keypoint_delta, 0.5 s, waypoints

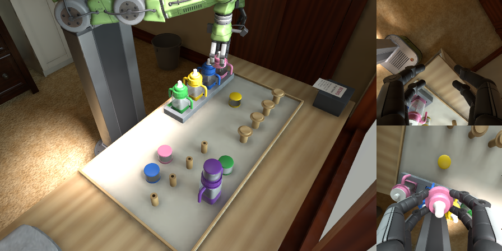R 116 565 895, 0 100 -1, -29 -1 -96, 39, tips 19 -27 146, 18 28 146, -18 28 146, -18 -28 146. L 207 602 1252, 0 100 0, 99 0 13, 57, tips 18 37 147, 18 -36 147, -18 -37 146, -18 37 147. Base. Camera 760, 0 72 69, 100 0 0

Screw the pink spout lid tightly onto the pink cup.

R521505603479500490522501516t500512496i500483494m500482495r500518494 L500500500i500500500m500500500r500500500 B500500500
